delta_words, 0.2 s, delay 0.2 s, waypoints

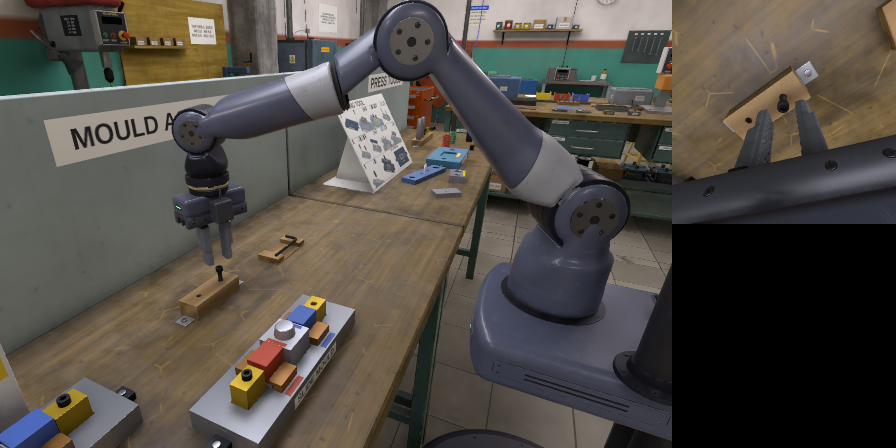R -211 339 626, 0 100 0, 70 0 71, 26. Base. Camera 423, 0 41 91, 100 -1 0

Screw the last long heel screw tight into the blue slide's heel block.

R down 3 tipaway 0 B500500500
